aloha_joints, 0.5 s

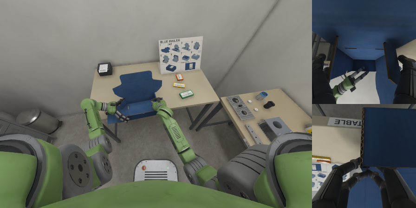R joints -26 -13 22 93 2 -60 -60, 569 -5 872, 78 18 -61, -26 97 -4, 3, tips 17 -9 147, 18 10 147, -18 10 148, -18 2 139. L joints 30 8 24 58 101 -130 -143, 507 221 843, 18 -80 -57, 97 22 0, 126, tips 18 85 139, 18 -93 136, -18 -89 138, -18 97 133. Torso joints 733. Base. Head 0 57. Camera 95 1 1566, 54 0 -84, 0 -100 0
[0.527, 0.133, 0.411, 1.008, 1.761, -2.276, -2.502, 1.00, 0.018, 0.085, 0.139, 0.018, -0.093, 0.136, -0.018, -0.089, 0.138, -0.018, 0.097, 0.133, -0.460, -0.218, 0.380, 1.620, 0.043, -1.042, -1.050, 0.03, 0.017, -0.009, 0.147, 0.018, 0.010, 0.147, -0.018, 0.010, 0.148, -0.018, 0.002, 0.139, 0.733, 0.000, 0.000, 0.000, -0.002, 1.002]

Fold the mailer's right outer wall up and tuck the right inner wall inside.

[0.523, 0.127, 0.417, 1.016, 1.762, -2.279, -2.500, 1.00, 0.018, 0.086, 0.138, 0.018, -0.093, 0.136, -0.018, -0.088, 0.139, -0.018, 0.092, 0.137, -0.463, -0.233, 0.394, 1.633, 0.058, -1.077, -1.051, 0.04, 0.017, -0.011, 0.147, 0.018, 0.012, 0.147, -0.018, 0.012, 0.148, -0.018, 0.000, 0.140, 0.731, 0.000, 0.000, 0.000, -0.003, 1.002]
